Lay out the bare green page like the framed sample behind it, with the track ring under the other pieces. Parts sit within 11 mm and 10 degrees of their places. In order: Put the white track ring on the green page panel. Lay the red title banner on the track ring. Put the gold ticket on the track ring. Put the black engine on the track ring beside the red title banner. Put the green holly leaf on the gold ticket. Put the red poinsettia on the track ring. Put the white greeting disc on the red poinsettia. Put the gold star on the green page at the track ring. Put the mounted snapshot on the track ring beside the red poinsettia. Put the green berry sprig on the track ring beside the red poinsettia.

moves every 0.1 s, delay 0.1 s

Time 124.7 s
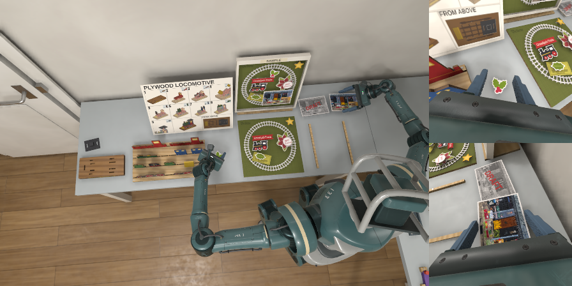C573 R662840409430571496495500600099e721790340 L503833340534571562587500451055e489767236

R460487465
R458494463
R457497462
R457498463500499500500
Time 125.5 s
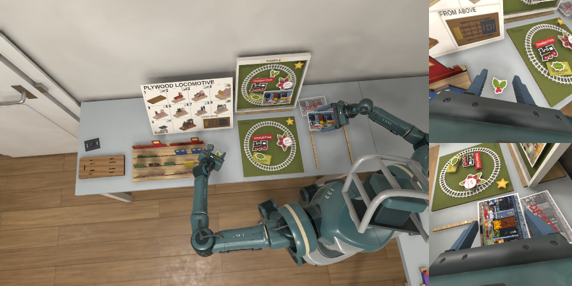C573 R628835378430571495493500600099e727790335 L503833340534571562587500451055e489767236

R458500464
R458500464
R458500463
R458501463
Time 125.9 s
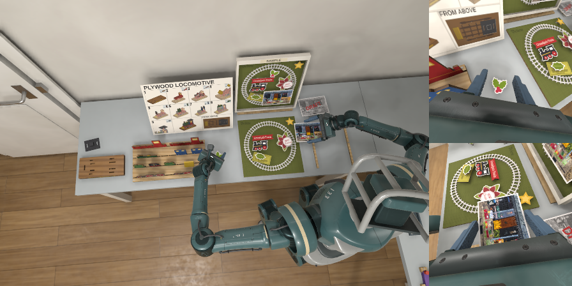C573 R610834363430571495493500600099e720795338 L503833340534571562587500451055e489767236

R458502463500499500500
R459504464
R461505466
R466508470
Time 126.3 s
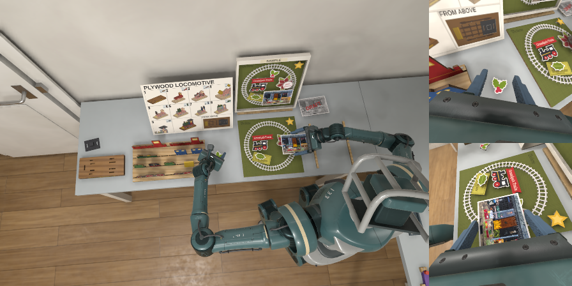C573 R592835347430571494492500600099e707804341 L503833340534571562587500451055e489767236

R471509475
R477509480
R482508483
R488505489
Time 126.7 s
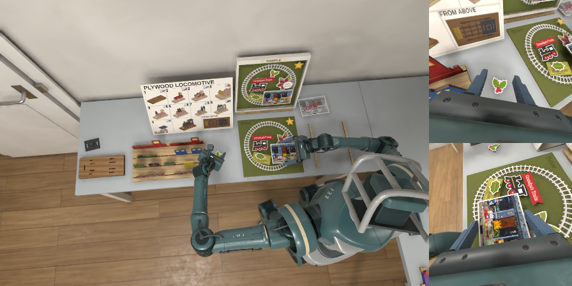C573 R581839337430571494492500600099e695812341 L503833340534571562587500451055e489767236

R493503493
R496502497
hold
hold
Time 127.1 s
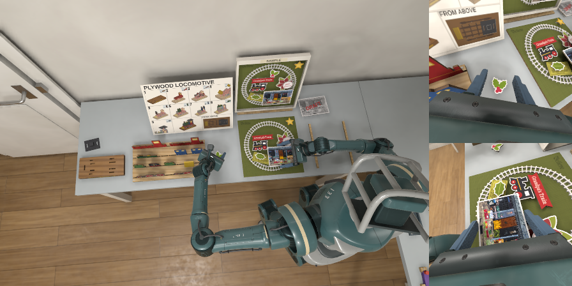C573 R578840335430571494492500600099e691815339 L503833340534571562587500451055e489767236

R500500500
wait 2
R501502497500499500500
R502504494
R503507494500499500500
R502508496500499500500
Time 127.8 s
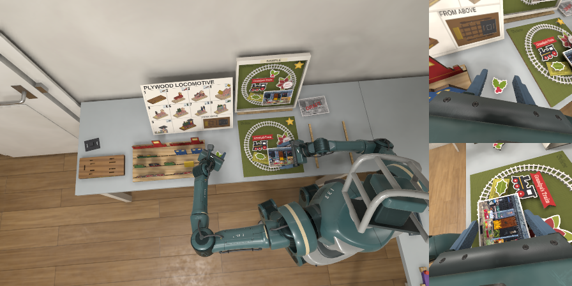C573 R578841333430571494491500600099e691815339 L503833340534571562587500451055e489767236

R501507498
R500506499
R500505500
R500503500500500500510
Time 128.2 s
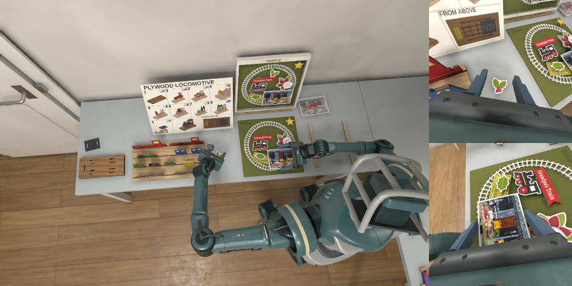C573 R579844332430571493490500599099e692816338 L503833340534571562587500451055e489767236

R500501500500500500508
hold
hold
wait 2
R502492501e502495505 L502504499
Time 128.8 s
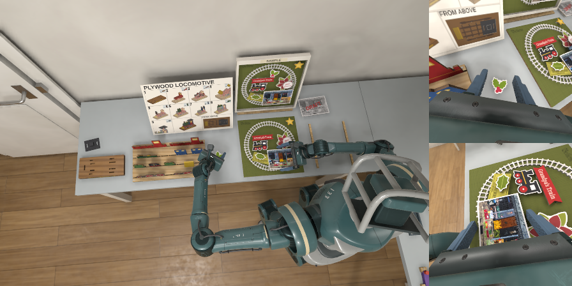C573 R579845332430571493490500599107e692816338 L503833340534571562587500451055e489767236

R505483504500501500500 L504508499
R517475513500505500500 L506511498
R529474522500509500500 L506510498500499500500
R540480529500512500500 L505508498
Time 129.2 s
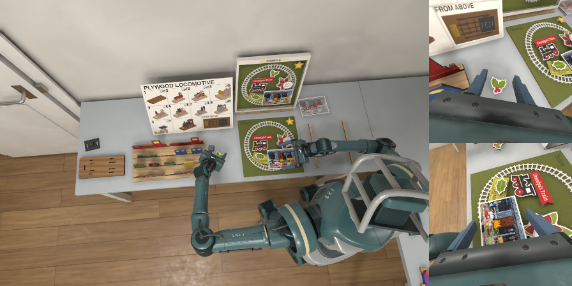C573 R582839335430571495493500600107e694813340 L504836340534571562587500451055e489768237

R544490533500513500500 L503505500
R546496535500514500500
R547497535500515501500
R547495534500516501500 L500500500
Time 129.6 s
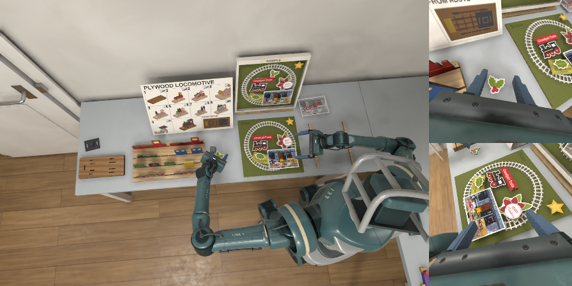C573 R599833348430571508511500599107e712805337 L505838340534571562588500452055e490768237

R546493534500516500500e538468487
R546490535500515500500
R546487536500515500500
R546485534500515500500
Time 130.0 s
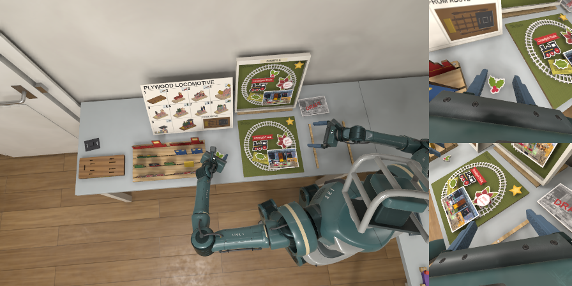C573 R619830362433570523533500594107e729793331 L505838340534571562588500452055e490768237

R545484533500514500500
R541486530500512500500
R536488526500509500500
R526491519500506500500
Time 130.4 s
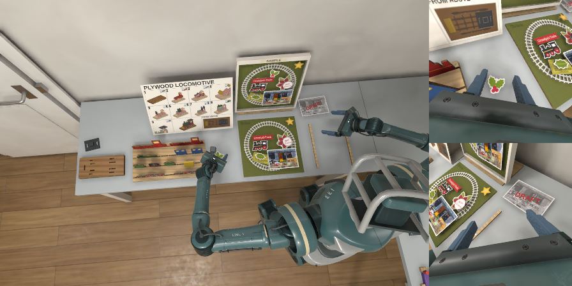C573 R637824376439571536551500586107e739777325 L505838340534571562588500452055e490768237

R517494513501504500500
R507497506
R503499502500501499500
hold
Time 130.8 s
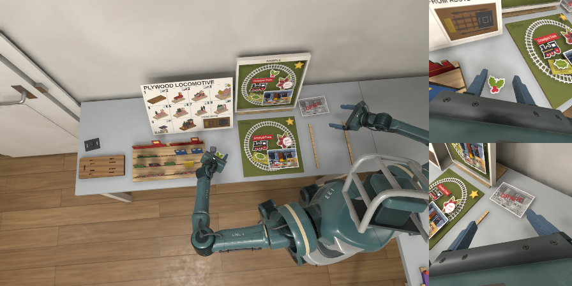C573 R645822382441570540557500582107e742771322 L505838340534571562588500452055e490768237

hold
L499505502
L499510504
L499515504
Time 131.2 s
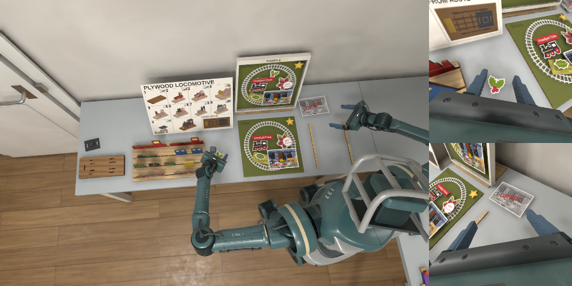C573 R645821382442571540557500582107e742771323 L505839340534571562588500452055e489769237

L499516502
L500514500
L500511500
L499507500
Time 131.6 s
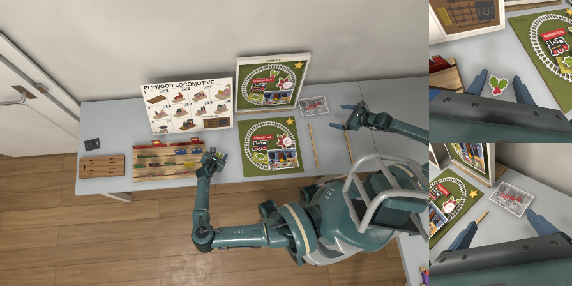C573 R645822382442571540557500582107e742771323 L505845341534571562588500452055e490771240

L500505500
hold
hold
L500501500500500500494
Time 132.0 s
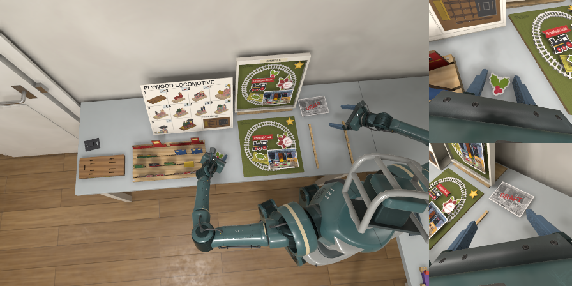C573 R645821382442571540557500582107e742771323 L505847341534571562588500452055e490772241

hold
L499500501500500500494
hold
L499500501500500501494
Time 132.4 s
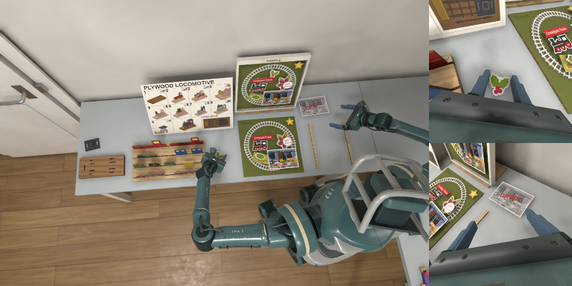C573 R645822382442571540557500582107e742771323 L505847341534571562588500452046e490772241

hold
L500501500500500500500
hold
hold
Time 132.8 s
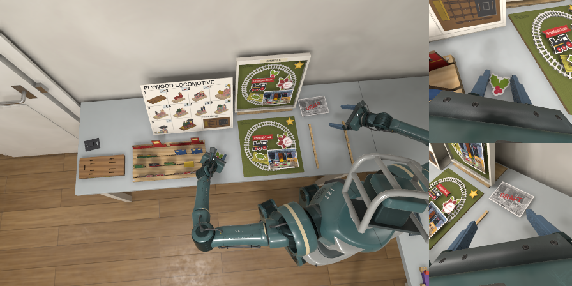C573 R645822382442571540557500582107e742771323 L505847341534571562588500452045e490772241

L501493500
L504483502500499500500
L513472508500498500500
L525468513500497500500
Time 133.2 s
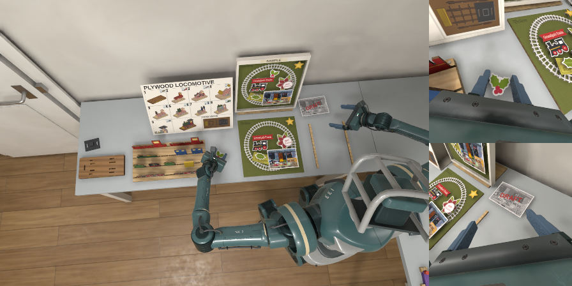C573 R645822382442571540557500582107e742771323 L506843341533571562588500453045e490771240

L536474519500496500500
L543485523500496499500
L548493526500496499500
L548497526500495500500
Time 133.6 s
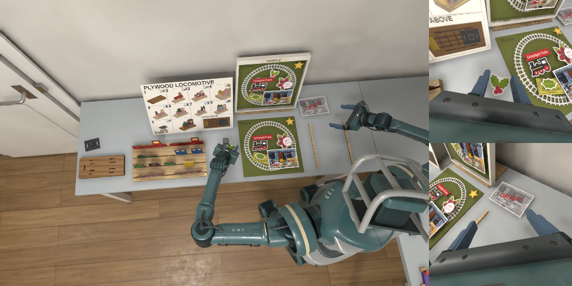C573 R645822382442571540557500582107e742771323 L521834350530571564590500457045e489769244

L548499525501494500500
L548500525501494499500e507514539
L548500525500495499500
L546500526500495500500
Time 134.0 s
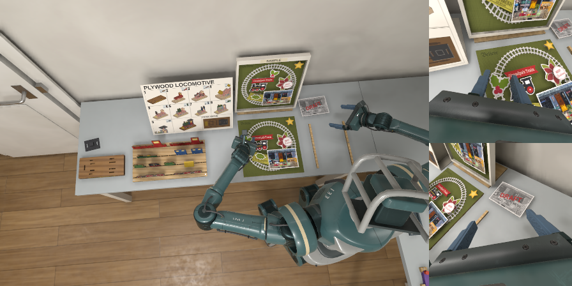C573 R645822382442571540557500582107e742771323 L542833360525571566593500464045e491774259

L545502524500495500500
L542504523500495500500e520519540
L537506520500496500500e520516535
L531508517500497500500e520515529
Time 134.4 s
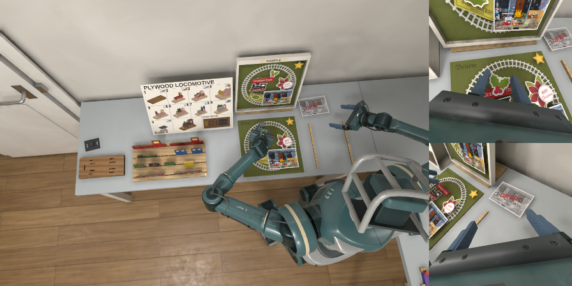C573 R645822382442571540557500582107e742771323 L560834370521571568596500471045e498782277

L525510513500498500500e518514522
L519510510500498500500e514510516
L513508506e510508510
L507504503
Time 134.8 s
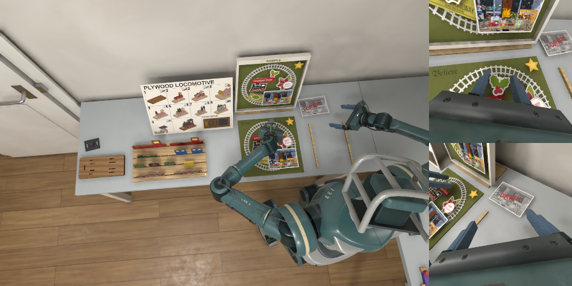C573 R645821382442571540557500582107e742771323 L570838376518571568597500474045e505788287

L503502502
L502501501
hold
hold
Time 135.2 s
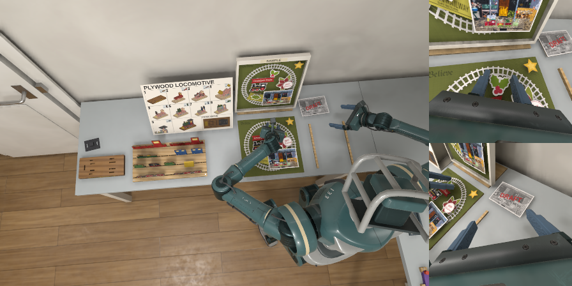C573 R645822382442571540557500582107e742771323 L571839376518571568597500474045e507789288

hold
L499504500
L498508501500499500500
L499510501
L500509501
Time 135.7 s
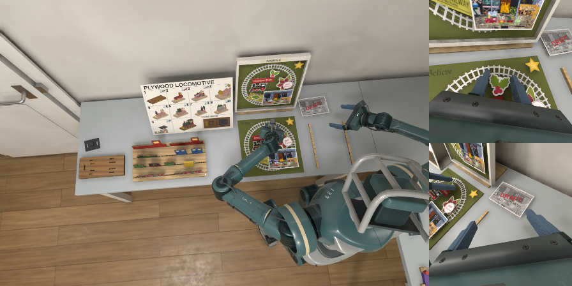C573 R645822382442571540557500582107e742771323 L571841377518571568597500475045e507790288

L500508500
L499507500
L500505500
L500503500500500500510
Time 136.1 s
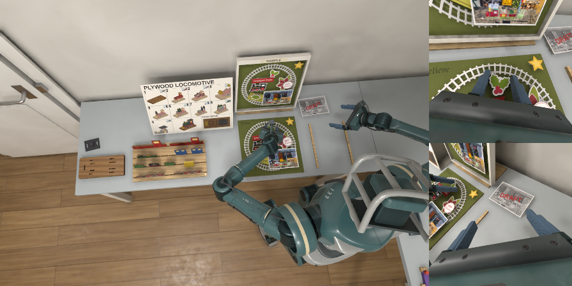C573 R645822382442571540557500582107e742771323 L571844377518571568597500475045e508792288

L500501500500500500508
hold
hold
L500500500
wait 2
L500493499
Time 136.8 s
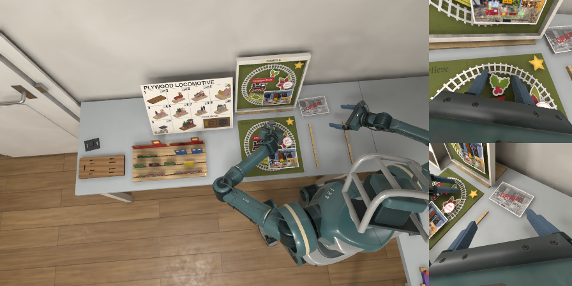C573 R645822382442571540557500582107e742771323 L571845377518571568597500475053e508793288

L499484498
L496473490
L492468480500500500540e483481487
L487471468500500500540e478481476
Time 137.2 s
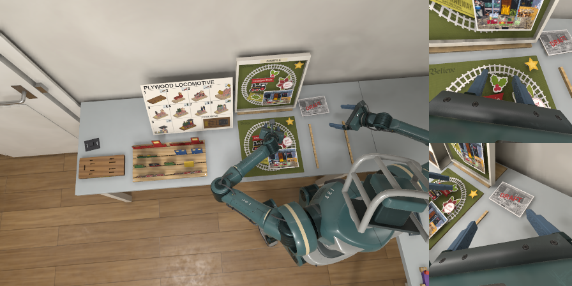C573 R645822382442571540557500582107e742771323 L570837374518571568597500475053e506790287

L484478459500500500540e477484467
L483478458500500500540
L485473461500500500540
L487473467500500500540
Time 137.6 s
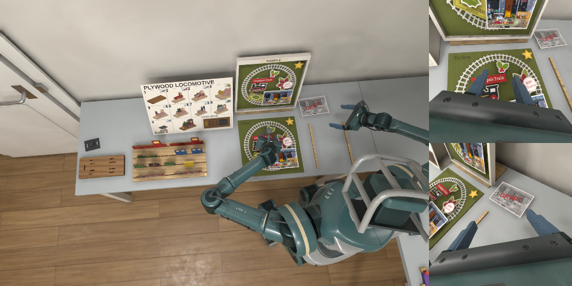C573 R645822382442571540557500582107e742771323 L563826358517571569597500475053e497783274

L490476473500500500540
L493483481499500500540
L495489488499500500537
L497495495
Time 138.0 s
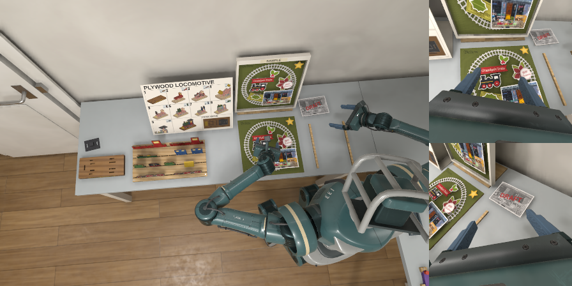C573 R645822382442571540557500582107e742771323 L559817347517571568597500475087e492776263

hold
hold
hold
hold
